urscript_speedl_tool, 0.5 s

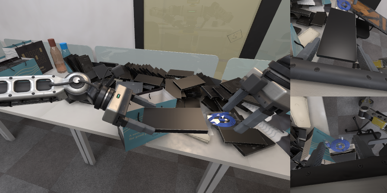R 234 257 269, -40 92 4, -9 0 -100, 69. L 16 277 290, 90 43 -8, -9 0 -100, 86. Camera 525, 0 58 82, 100 0 0

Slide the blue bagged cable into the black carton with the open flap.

speedl(in_tool([-0.001, -0.002, 0.001, 0.00, 0.00, 0.00]), a=5) # right
rq_move(108) # right
speedl(in_tool([-0.002, -0.001, -0.002, 0.00, 0.00, 0.00]), a=5) # left
rq_move(66) # left
